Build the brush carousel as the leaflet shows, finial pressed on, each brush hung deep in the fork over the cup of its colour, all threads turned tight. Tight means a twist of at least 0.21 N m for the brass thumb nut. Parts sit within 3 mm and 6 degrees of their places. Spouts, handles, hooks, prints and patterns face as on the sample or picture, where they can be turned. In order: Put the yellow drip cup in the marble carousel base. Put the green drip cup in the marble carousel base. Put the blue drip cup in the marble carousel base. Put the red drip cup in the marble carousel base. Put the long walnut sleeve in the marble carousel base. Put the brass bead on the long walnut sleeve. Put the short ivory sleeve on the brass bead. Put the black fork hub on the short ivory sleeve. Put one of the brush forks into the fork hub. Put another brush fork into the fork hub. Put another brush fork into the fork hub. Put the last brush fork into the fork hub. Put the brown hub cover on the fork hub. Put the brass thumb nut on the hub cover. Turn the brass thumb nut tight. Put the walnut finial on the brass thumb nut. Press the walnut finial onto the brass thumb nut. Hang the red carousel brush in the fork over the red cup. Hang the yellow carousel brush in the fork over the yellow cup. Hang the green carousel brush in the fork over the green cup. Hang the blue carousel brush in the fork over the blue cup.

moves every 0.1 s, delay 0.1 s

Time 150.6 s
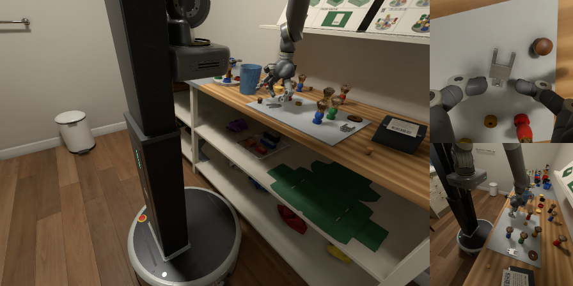C534 R577585475499600500472500596037t500469658i530624657m500529660r470625657e555432426

R500499500500509499500
hold
hold
R499504500
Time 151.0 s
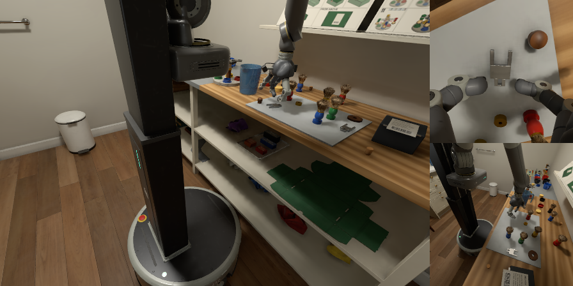C534 R577584475500600500480500598037t500469658i530624657m500529660r470625657e554431427

R499509500
R500515500
R500519500500499500500
R500516500
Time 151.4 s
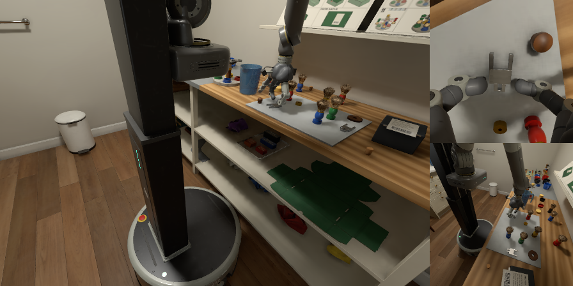C534 R577590475499600500479500598037t500469658i530624657m500529660r470625657e557435430

R500509500
R500504500
hold
R500500500
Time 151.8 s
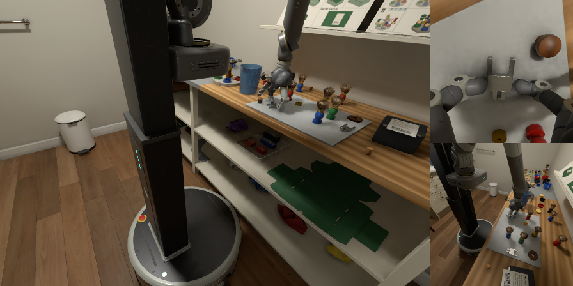C534 R577593475500600500479500598037t500469658i530624657m500529660r470625657e559437432

Rt500504500m500496500
Rt500505500m500495500
Rm500495500
Rt500504500m500495500
Rt500499500m500499500
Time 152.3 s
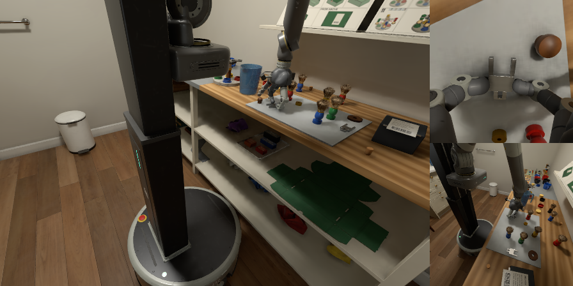C534 R577593475500600500479500598029t500472658i530624657m500525661r470625657e558437432

Rt500500499i500497502m500496498r500498502
Rt500501498i500493506m500495497r500495504
Rt500503499i500493506m500494498r500493506
Rt500503499i500492506m500496499r500494505
Ri500493505r500493506
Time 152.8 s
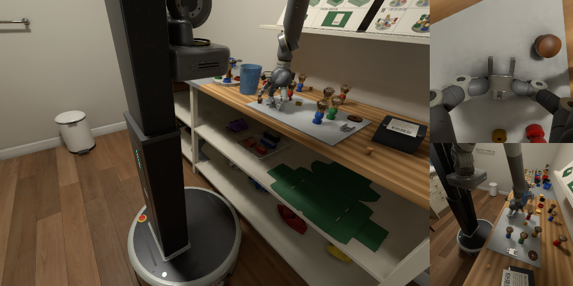C534 R577593475500600500479500598028t500472658i530617663m500523659r470619662e558437432

Ri500494504
R500499500i500494504r500497502
R500494500
R500485500e494492490
